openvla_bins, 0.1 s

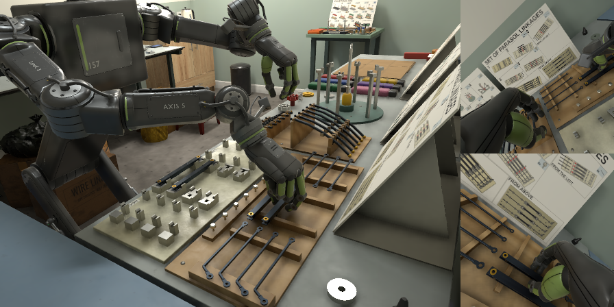R 108 96 711, 6 90 43, 83 19 -53, 16, tips 15 31 125, 23 63 126, 6 63 126, -10 40 66, -21 39 60. L 122 -154 884, 6 90 43, -83 -19 52, 14, tips 15 -32 124, 24 -61 125, 6 -61 125, -10 -40 66, -21 -39 59. Base. Camera 420, -6 -90 -43

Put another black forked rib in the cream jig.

128 128 128 128 128 128 16 128 130 128 128 126 128 128 126 128 128 128 128 128 128 128 128 128 128 128 128 128 37 128 128 128 128 128 128 128 128 128 128 128 128 128 128 128 128 128 128
